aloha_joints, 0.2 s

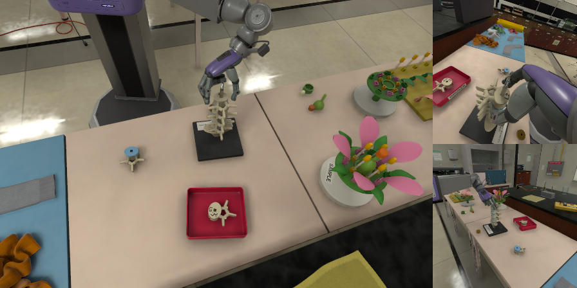R joints -59 88 230 -41 -102 142, 533 517 1000, 39 7 -92, 19 -98 0, 66, tips 15 6 122, 24 87 123, 6 86 123, -8 30 72, -18 31 63. Torso joints 705. Base. Camera 1023 482 1551, -51 4 -86, -1 100 6
[-1.024, 1.534, 0.230, -0.718, -1.774, 2.476, 0.70, 0.015, 0.006, 0.122, 0.024, 0.087, 0.123, 0.006, 0.086, 0.123, -0.008, 0.030, 0.072, -0.018, 0.031, 0.063, 0.705, 0.000, 0.000, 0.000]

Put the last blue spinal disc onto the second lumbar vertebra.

[-1.028, 1.538, 0.227, -0.718, -1.779, 2.476, 0.70, 0.015, 0.008, 0.122, 0.024, 0.087, 0.123, 0.006, 0.087, 0.123, -0.009, 0.031, 0.075, -0.018, 0.031, 0.068, 0.705, 0.000, 0.000, 0.000]
